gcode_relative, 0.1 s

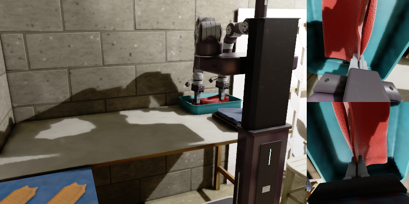R 486 -196 869, 1 0 -100, 100 0 1, 8. L 480 7 865, 0 0 -100, -100 1 0, 8. Base. Camera -1043 874 1342, 91 -32 -27, -34 -94 -2

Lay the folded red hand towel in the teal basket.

T1 G91 G1 X-6.0 Y0.2 Z-4.5 A0.0 B0.0 C0.0 S4.6
T2 G91 G1 X-5.6 Y-0.4 Z-4.7 A0.0 B0.0 C0.0 S5.3
